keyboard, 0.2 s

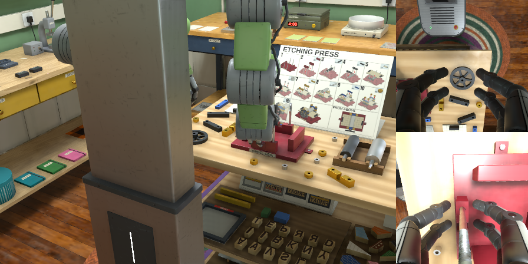R 180 663 1312, -5 100 5, 52 -2 86, 34, tips 18 -25 147, 18 25 147, -18 27 147, -18 -26 147. L -82 538 1363, 0 100 0, -83 0 55, 44, tips 18 30 146, 18 -30 146, -18 -30 146, -18 29 146. Base. Camera 715, -2 43 90, 100 4 0

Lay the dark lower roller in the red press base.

R> d6 r15 s3 q2 z27 thumb 0 -9 0 index 0 9 0 middle 0 8 0 ring 0 -9 0
